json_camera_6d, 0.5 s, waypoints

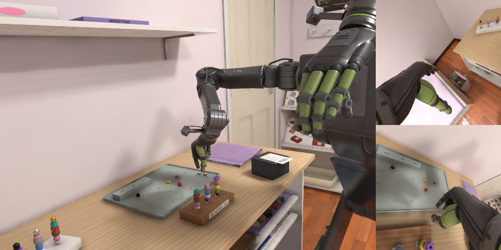R 46 155 1088, 7 97 22, -41 -18 89, 11, tips 15 28 124, 15 66 126, 6 43 74, -10 40 66, -21 39 60. L 220 -12 468, 7 97 22, 84 -18 51, 96, tips 15 12 123, 21 -106 124, 4 -106 125, -13 -107 122, -28 -104 102. Base. Camera 511, -7 -97 -22
{"right": {"position": [0.046, 0.155, 1.088], "rotation": [-0.907, 0.152, -0.392, -0.415, -0.175, 0.893], "gripper": 0.011, "thumb": [0.015, 0.028, 0.124], "index": [0.015, 0.066, 0.126], "middle": [0.006, 0.043, 0.074], "ring": [-0.010, 0.040, 0.066], "little": [-0.021, 0.039, 0.060]}, "left": {"position": [0.220, -0.012, 0.468], "rotation": [-0.532, -0.152, 0.833, 0.844, -0.178, 0.506], "gripper": 0.096, "thumb": [0.015, 0.012, 0.123], "index": [0.021, -0.106, 0.124], "middle": [0.004, -0.106, 0.125], "ring": [-0.013, -0.107, 0.122], "little": [-0.028, -0.104, 0.102]}, "base": [0.000, 0.000, 0.000]}

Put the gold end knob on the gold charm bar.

{"right": {"position": [0.071, 0.168, 1.251], "rotation": [-0.984, 0.026, 0.175, 0.164, -0.231, 0.959], "gripper": 0.012, "thumb": [0.015, 0.027, 0.124], "index": [0.015, 0.066, 0.125], "middle": [0.006, 0.043, 0.074], "ring": [-0.010, 0.040, 0.066], "little": [-0.021, 0.039, 0.060]}, "left": {"position": [0.220, -0.011, 0.468], "rotation": [-0.532, -0.152, 0.833, 0.844, -0.177, 0.506], "gripper": 0.096, "thumb": [0.015, 0.012, 0.123], "index": [0.021, -0.106, 0.124], "middle": [0.004, -0.106, 0.125], "ring": [-0.013, -0.107, 0.122], "little": [-0.028, -0.104, 0.102]}, "base": [0.000, 0.000, 0.000]}
